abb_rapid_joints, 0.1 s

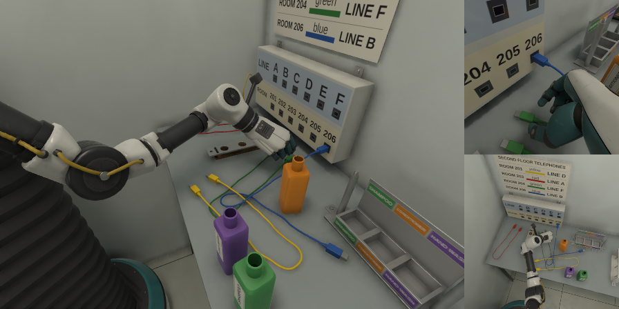R joints 25 16 69 -28 -68 111, 576 -478 61, 57 -8 -82, -14 -99 0, 17, tips 15 24 124, 15 69 125, 6 44 74, -10 40 66, -22 39 60. Torso joints 402. Base. Camera 54 -666 442, 65 46 -60, 56 -83 -2
MoveAbsJ [25.1,15.9,69.2,-28.0,-67.5,111.5], vmax, fine, tool0;
g_MoveTo 17.0;
Set_thumb [14.8,24.5,124.3];
Set_index [15.5,69.2,125.4];
Set_middle [6.4,43.8,74.0];
Set_ring [-9.9,40.4,66.0];
Set_little [-21.6,39.5,59.6];
Set_torso [402.5];
Set_base [0.0,0.0,0.0];

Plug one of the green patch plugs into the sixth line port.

MoveAbsJ [27.5,15.8,62.1,-29.2,-63.0,113.5], vmax, fine, tool0;
g_MoveTo 16.9;
Set_thumb [14.2,24.1,123.8];
Set_index [15.4,68.9,125.3];
Set_middle [6.2,43.1,73.7];
Set_ring [-9.9,39.9,66.3];
Set_little [-21.5,39.5,59.7];
